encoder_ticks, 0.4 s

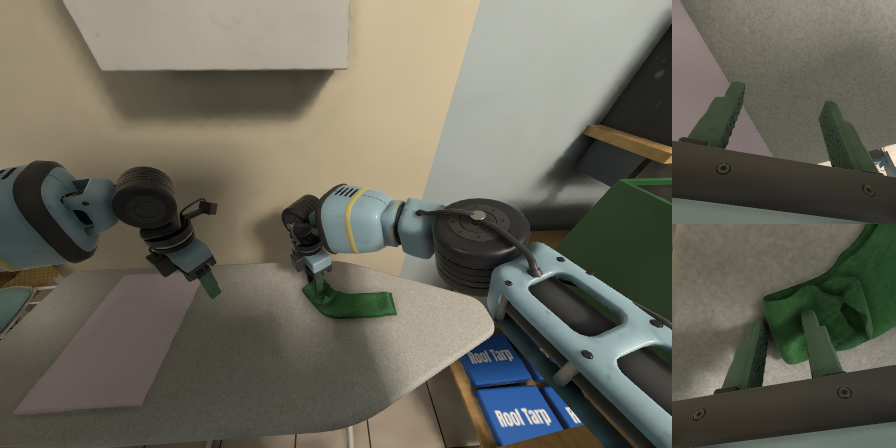R joints 108 -10 -110 54 -76 79 -66, 510 68 896, -9 -6 -99, -79 -61 10, 31. L joints 120 60 -102 117 94 -86 27, 424 285 1004, 0 1 -100, -49 -87 0, 66. Torso joints 464. Base. Head 2 40. Camera 160 2 1391, 76 2 -64, 3 -100 0
3274,1938,799,2664,1179,2944,1301,31,3418,2727,888,3384,3117,1073,2359,66,464,0,0,2048,2068,2505

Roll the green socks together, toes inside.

3260,1911,794,2609,1201,3004,1268,10,3419,2727,888,3382,3118,1072,2358,66,463,0,0,2048,2068,2505
